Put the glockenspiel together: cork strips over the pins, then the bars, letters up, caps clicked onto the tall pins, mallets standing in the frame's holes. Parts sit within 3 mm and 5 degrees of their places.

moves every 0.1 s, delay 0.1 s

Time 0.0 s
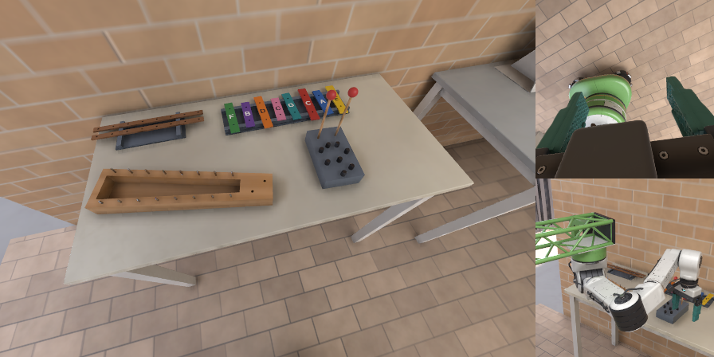C559 R627554264500600500600500496094e636510179

hold
R500498500
R500492500e500493500
R500485500e500485500
R500478500e500479500
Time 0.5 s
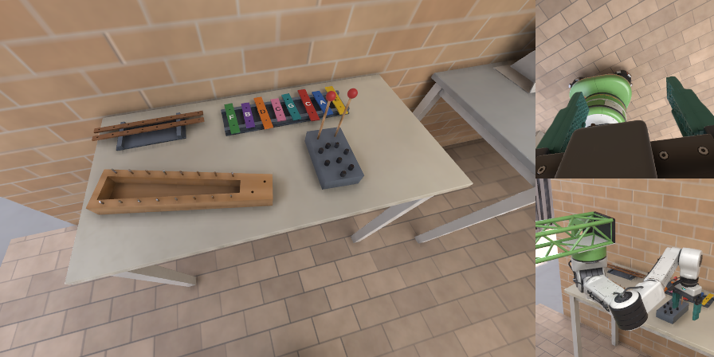C559 R627554264500600500600500495094e636510179

R500474500e500476500
R500474500e500476500
R500476500e500477500
R500479500e500479500
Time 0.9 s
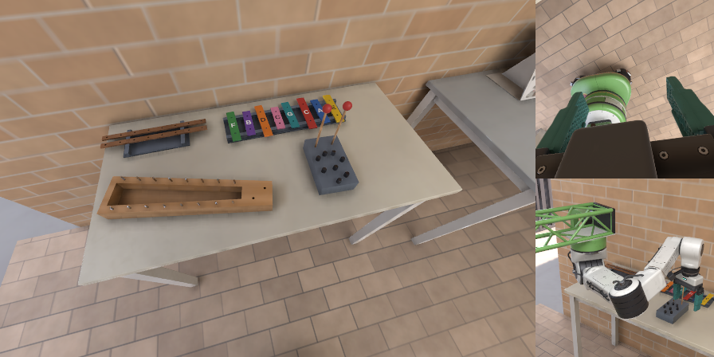C559 R627553264500600500600500495094e636509180

R500480499e500480500
R500479499e500479500
R500477500e500477500
R500478500e500477500
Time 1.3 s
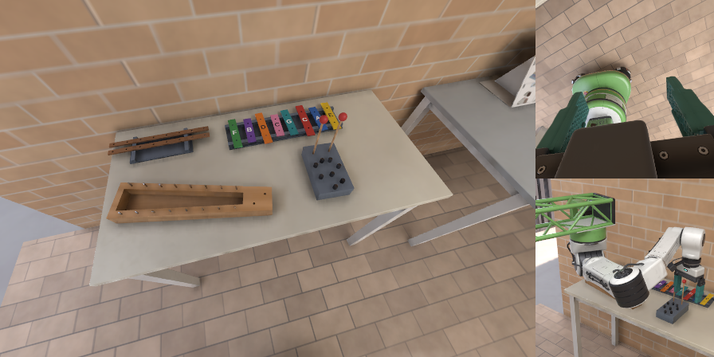C559 R627553264500600500600500495094e636509179

R499479500e500478500
R499482500e500481500
R500488500e500485499
Re500492499
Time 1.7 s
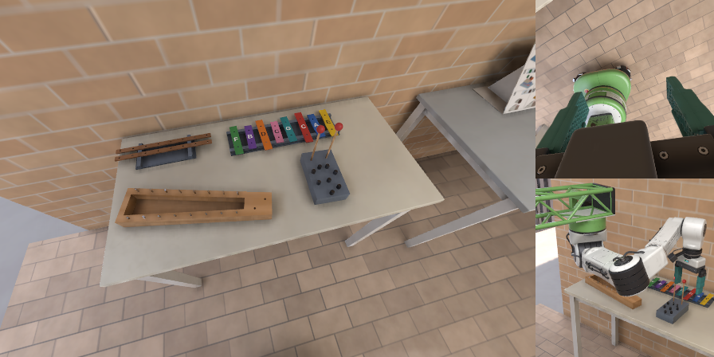C559 R627554264500600500600500495094e636509179

R500498500
R500499500
hold
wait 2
B504504500
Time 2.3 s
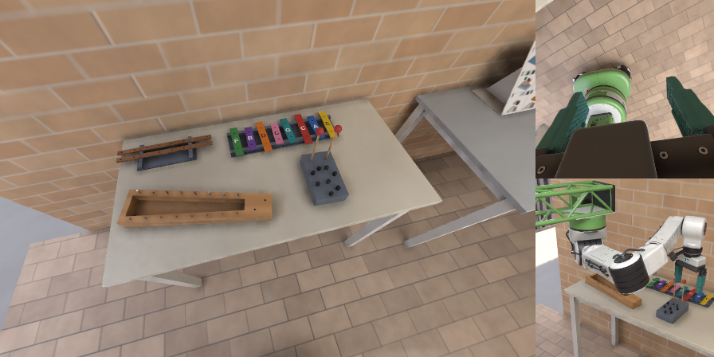C559 R627554264500600500600500495094e636509179

B511511500
B517518500
B523525500
B529530500
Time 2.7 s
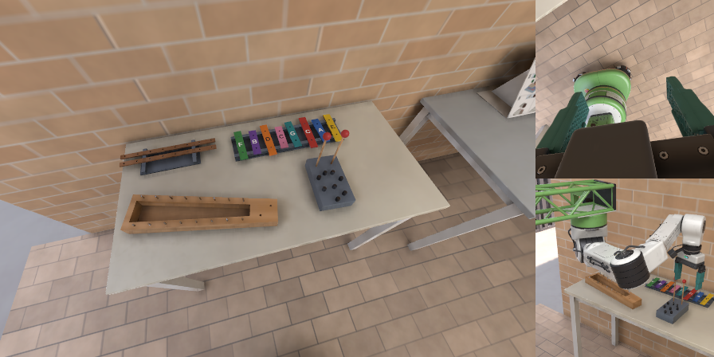C559 R627554264500600500600500495094e636510180

B534534500
B537538500
B539541500
B540542500
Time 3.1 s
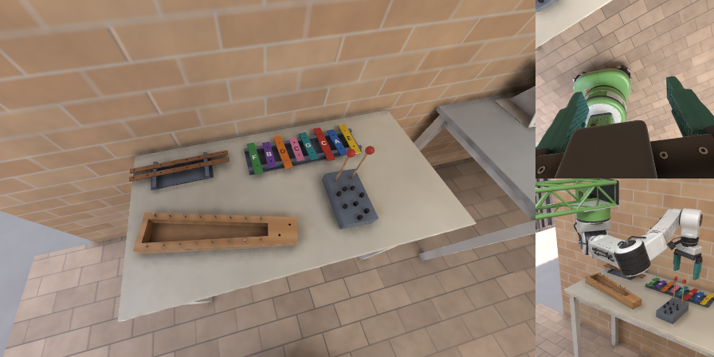C559 R627554264500600500600500495094e636509179

B540542500
B539540500
B536537499
B531533500
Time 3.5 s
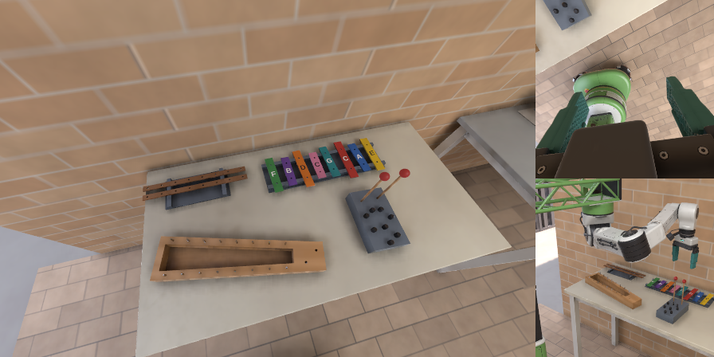C559 R627554264500600500600500495094e638509177

B526528500
B521521500
B514514500
B507507500
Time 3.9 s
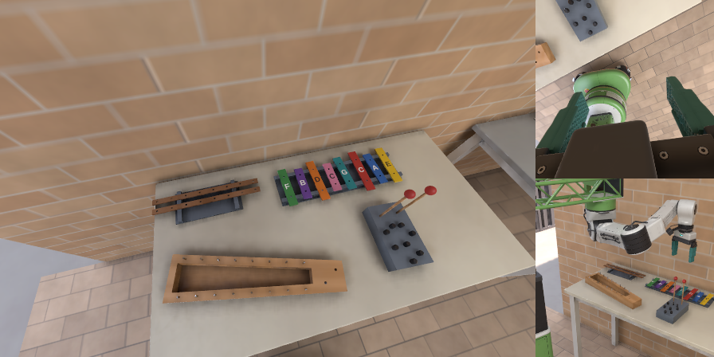C559 R627554264500600500600500495094e636509179

hold
hold
hold
R488505505500496500460
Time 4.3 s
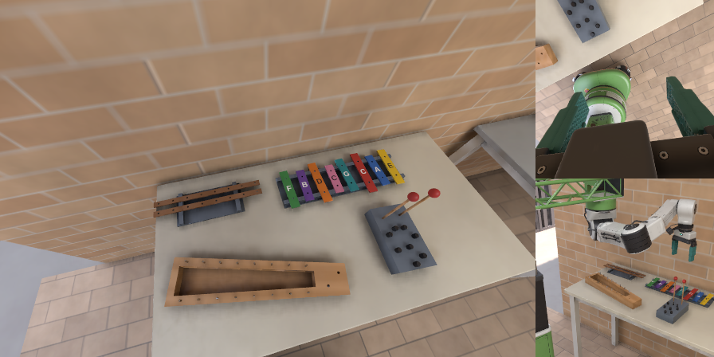C559 R627554264500600500600500495094e636509179

R475511511500492500460
R463517516500489500460
R457520518500487500460
R453522520500486500460e507506536
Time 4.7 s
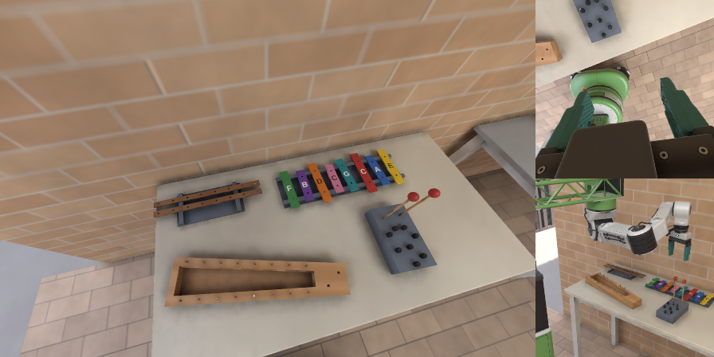C559 R613561270500600500599500511072e639513189

R452522521500485500460
R453521520500485500462
R453521520501486500500
R453522520501486500500
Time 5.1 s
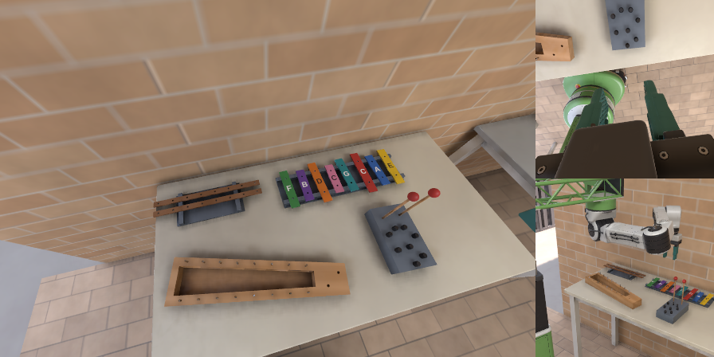C559 R592570278501600500595499532036e641516208

R452522520500485500500
R452521520500485500500e491509556
R453521520501486500500
R453521520501486500500
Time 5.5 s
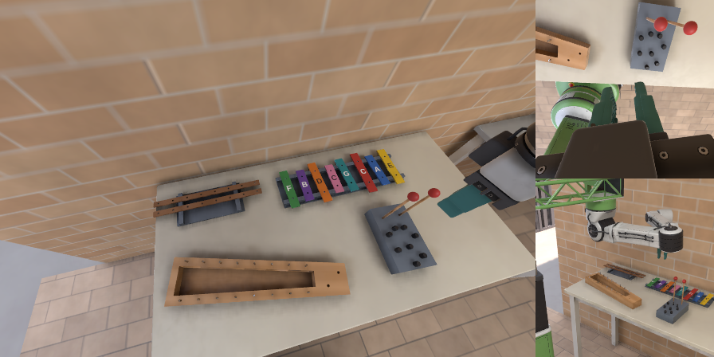C559 R572580287501600500586499552025e637521232

R453522520500485500500
R453522520500485500500
R453521520501486500500
R452521519501486500500e468513548
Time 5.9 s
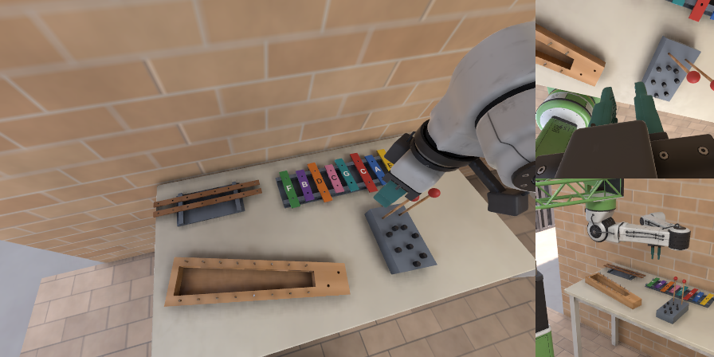C559 R551589296502600501572498569025e626528255

R452521518501485500500e467512544
R452522517501485500500e464514541
R452522517500486501500e461515538
R451521517500486500500
